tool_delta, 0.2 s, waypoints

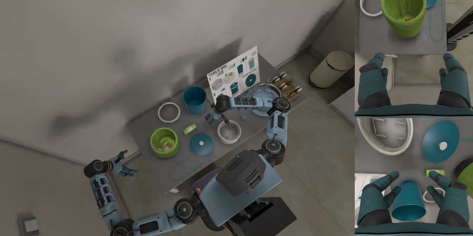R 130 1106 472, -13 99 6, -80 -7 -60, 57, tips 19 -37 131, 19 37 131, -19 37 131, -19 -37 131. L -367 1047 188, 43 86 26, 52 0 -85, 112, tips 19 66 131, 19 -66 131, -19 -66 131, -19 66 131. Base. Camera 1313, -8 91 40, 100 9 0

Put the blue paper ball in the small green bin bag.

R518439512503504498501t500500500i500500500m500501500r500499500 L500500500500500500500m500500500 B500500500
